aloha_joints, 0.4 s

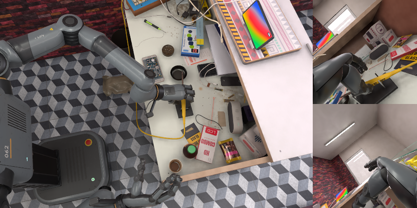R joints -10 27 -6 130 -13 -6 111, 540 -208 314, 62 78 8, 68 -59 43, 96, tips 17 -13 122, 29 106 124, 6 107 125, -18 107 121. L joints 64 46 -67 86 -162 50 -108, 717 71 70, 43 -1 -90, -90 8 -43, 44, tips 17 -17 123, 26 -76 125, 6 -77 125, -15 -77 121. Torso joints 567. Camera 531 -257 1033, 6 33 -94, 98 -21 -1
[1.118, 0.796, -1.165, 1.496, -2.821, 0.875, -1.890, 0.45, 0.017, -0.017, 0.123, 0.026, -0.076, 0.125, 0.006, -0.077, 0.125, -0.015, -0.077, 0.121, -0.174, 0.466, -0.108, 2.264, -0.219, -0.098, 1.929, 1.00, 0.017, -0.013, 0.122, 0.029, 0.106, 0.124, 0.006, 0.107, 0.125, -0.018, 0.107, 0.121, 0.567]

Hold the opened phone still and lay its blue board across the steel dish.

[1.135, 0.890, -1.150, 1.581, -2.749, 0.889, -1.920, 0.46, 0.017, -0.016, 0.123, 0.026, -0.076, 0.124, 0.006, -0.076, 0.125, -0.015, -0.077, 0.121, -0.173, 0.466, -0.108, 2.264, -0.218, -0.098, 1.930, 1.00, 0.017, -0.013, 0.122, 0.029, 0.106, 0.124, 0.006, 0.107, 0.125, -0.018, 0.107, 0.121, 0.567]
